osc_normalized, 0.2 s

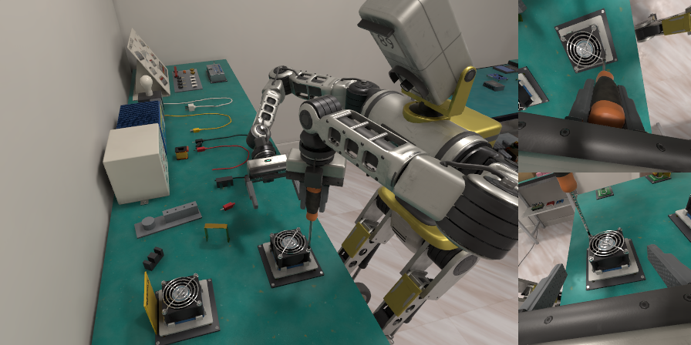R 382 -81 125, 11 92 -38, 99 -12 0, 110. L 363 60 218, 0 1 -100, -80 61 0, 29. Base. Camera 649 517 694, -28 -76 -59, -93 37 -3

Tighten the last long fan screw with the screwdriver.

[0.000, 0.000, 0.000, 0.000, 0.000, 0.000, -1.00, 0.005, -0.005, 0.000, -0.007, 0.002, -0.656, 0.99, 0.000, 0.000, 0.000]
